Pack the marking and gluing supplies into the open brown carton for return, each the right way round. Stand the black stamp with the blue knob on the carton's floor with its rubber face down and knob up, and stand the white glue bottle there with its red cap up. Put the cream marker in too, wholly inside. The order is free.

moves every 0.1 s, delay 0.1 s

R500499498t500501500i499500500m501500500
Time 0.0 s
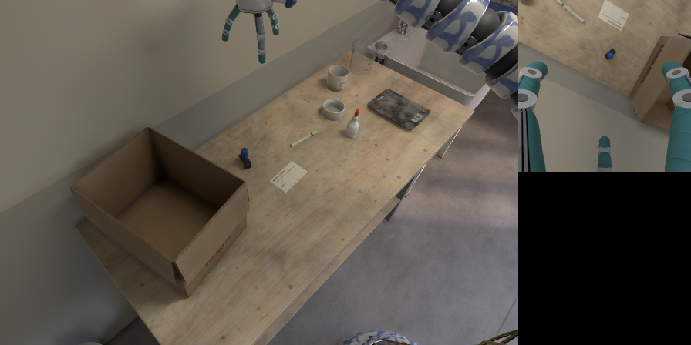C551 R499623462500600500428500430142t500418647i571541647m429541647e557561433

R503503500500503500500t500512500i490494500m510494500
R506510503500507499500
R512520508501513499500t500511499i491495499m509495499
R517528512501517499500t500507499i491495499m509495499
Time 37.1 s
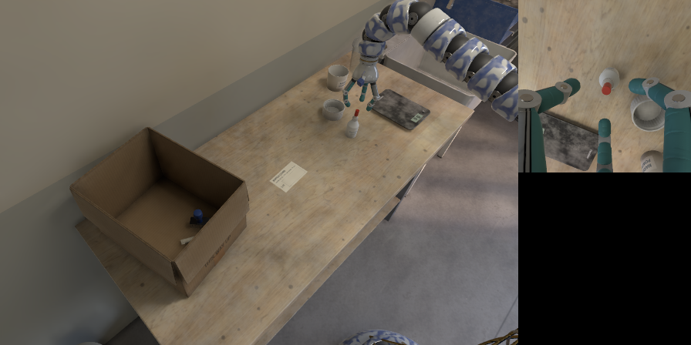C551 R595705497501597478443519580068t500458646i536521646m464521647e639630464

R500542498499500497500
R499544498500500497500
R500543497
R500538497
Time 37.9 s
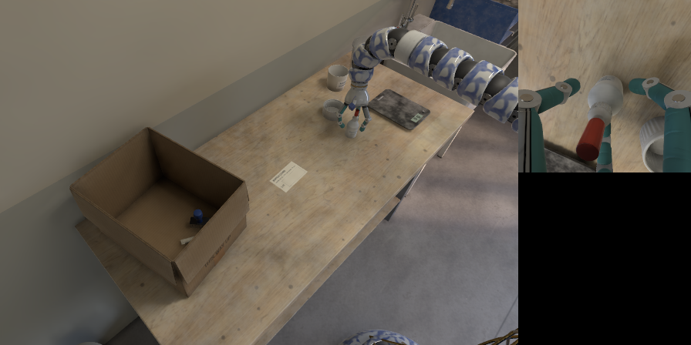C551 R595730496505597476443522579068t500458646i536521646m464521647e633640465

R500503499501500500500
hold
hold
hold
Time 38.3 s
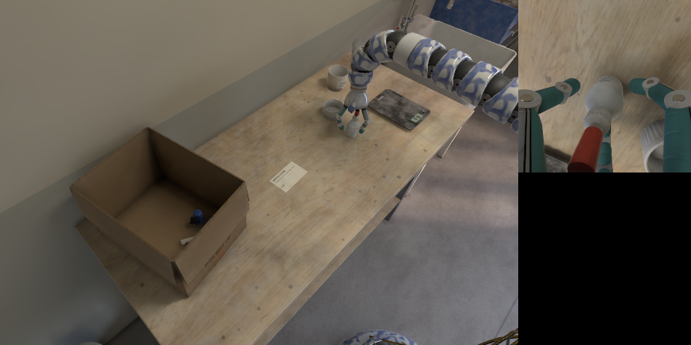C551 R595732496505597477443522579068t500458646i536521646m464521647e632641465

hold
hold
R500498499
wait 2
Rt500504500i496497500m504497500
hold
Rt500504500i496497500m505497500
Rt500504500i496498500m505498500
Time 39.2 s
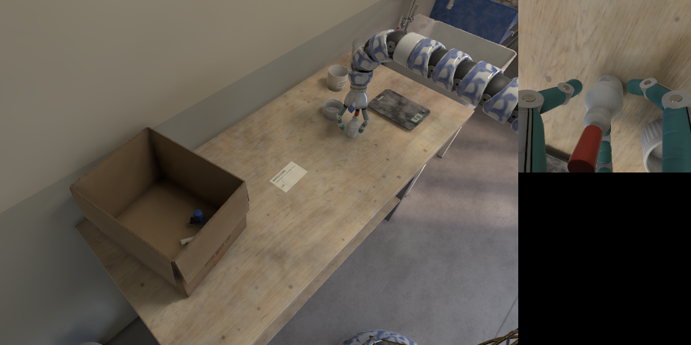C551 R595731497505597477443522579060t500461646i533519647m468518647e632641465

Rt500504500i496498500m505498500
Rt500504500i496498500m505497500
Rt500504500i496498500m505497500
Rt500504500i496498500m505497500
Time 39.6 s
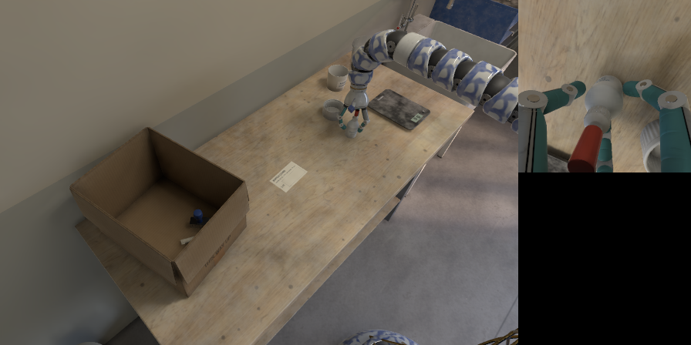C551 R595731497505597477443522579051t500466646i529517646m473516647e632641465

Rt500504500i496498500m505497500
Rt500504500i496498500m505497500
Rt500504500i496497500m505497500
Rt500502499i496498498m504498498
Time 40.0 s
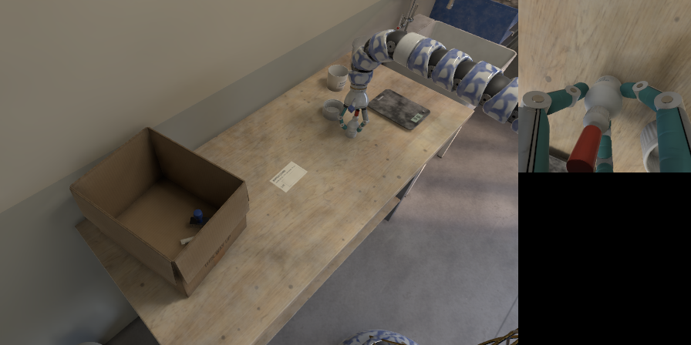C551 R595731497505597477443522579042t500470646i526515647m477513647e632641465

Rt500507497i490494496m510494495
Rt500512496i484491493m516491492
R500494499t500513496i484491493m516491492
R500485498t500512496i484491493
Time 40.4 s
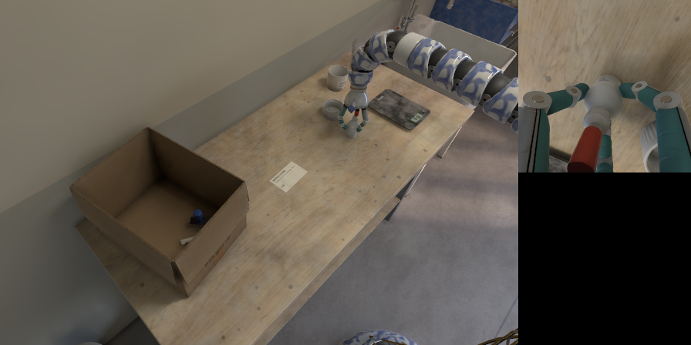C551 R595731497505597477443522579039t500471646i525514646m479512646e632641465

R500476499
R500470498
R500474498
R500483498
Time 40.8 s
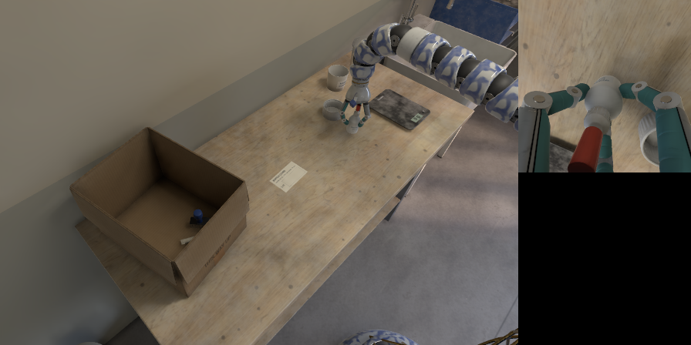C551 R595724497505597478443521580039t500471646i525514646m479512646e633638464

hold
hold
hold
R490496497500501501500
R480493494499502502500
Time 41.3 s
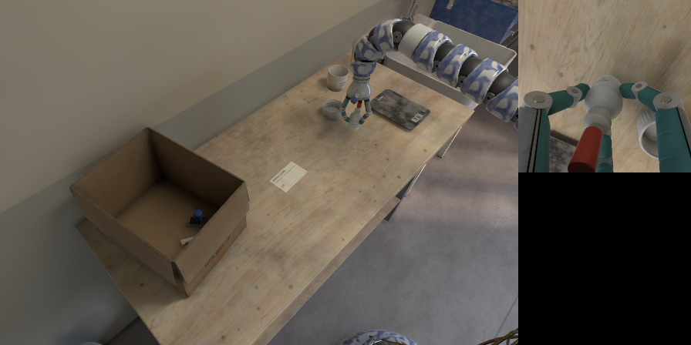C551 R595721496505597477443522580039t500471646i525514646m479512646e634637464

R466490491498504502500
R458488489498505503500
R449485487498507504500
R442483485497508505500
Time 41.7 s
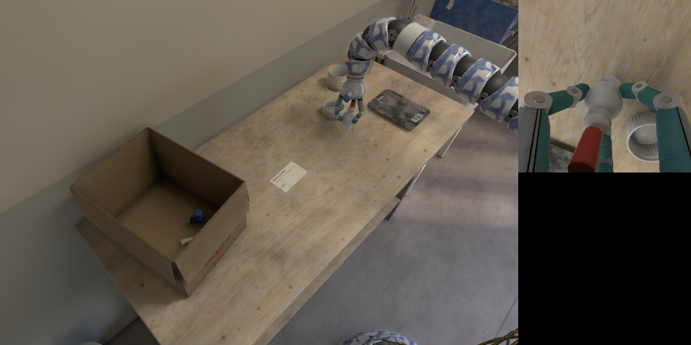C551 R586719494502597475446522581039t500471646i525514646m479512646e629637465

R438482484497508505500
R436482482496508505500
R436480481496508505500
R436479480496508505500
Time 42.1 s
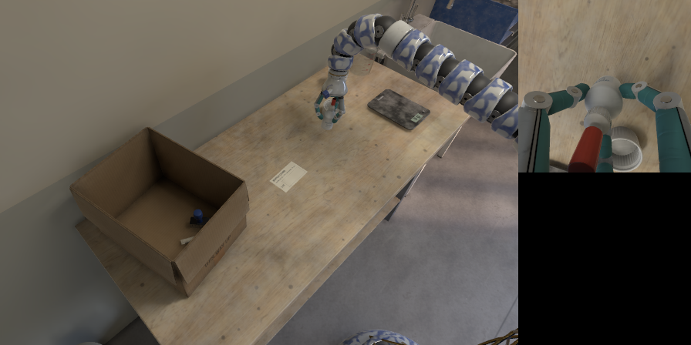C551 R566714490495596472452522585039t500471646i525514646m479512646e618637465

R437478479496507505500
R438478478496506505500
R438477477495505505500e461489497
R439476477495505506500
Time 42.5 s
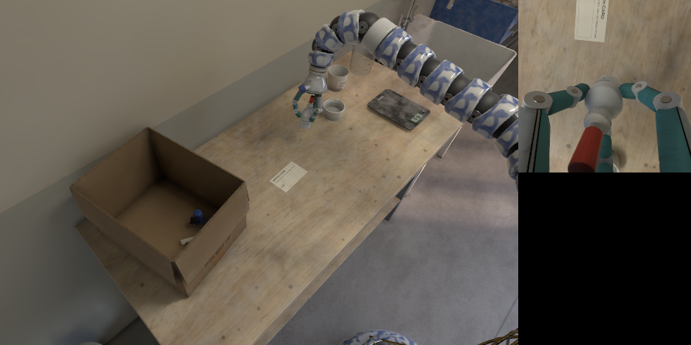C551 R544707483487594468458524588039t500471646i525514646m479512646e605636464

R440474475495504506500
R441472474495503506500
R442471472496503505500
R443470471496502505500
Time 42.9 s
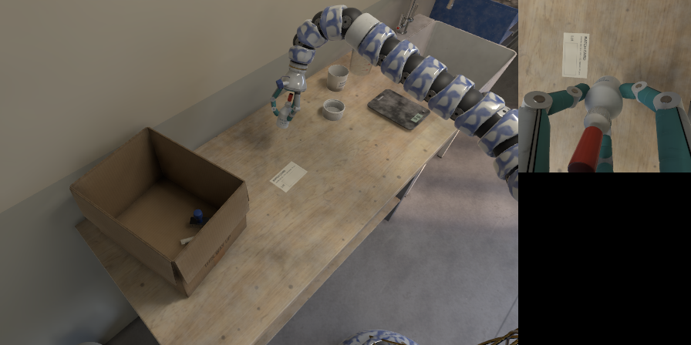C551 R521698474479590462461528588039t500471646i525514646m479512646e588630462

R445469468496501506500
R447469465496500506500
R450468463496499506500
R453467461497499506500
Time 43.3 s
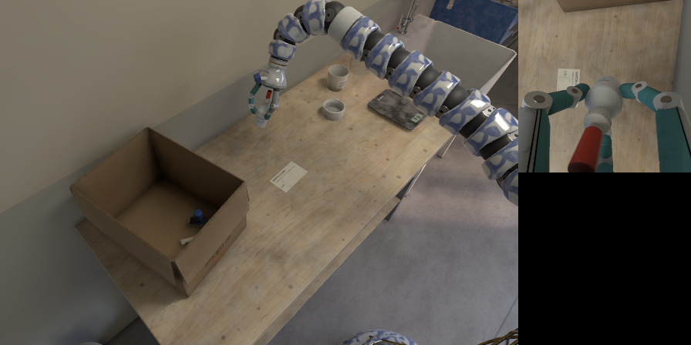C551 R504689466474587459460529587039t500471646i525514646m479512646e578625458

R456465457497498506500
R460464454498499507500
R463463450499499507500
R467464448499500507500
